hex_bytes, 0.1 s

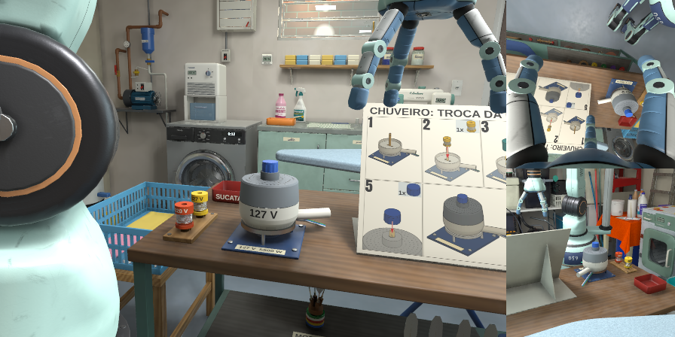R 184 1 405, 0 100 0, -83 0 56, 142, tips 0 -82 147, 71 41 147, -71 41 147. Base. Camera 1079, 0 21 98, 100 -2 0

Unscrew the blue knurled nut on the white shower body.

8008008008008008000008008008008008008008008008008297E7800
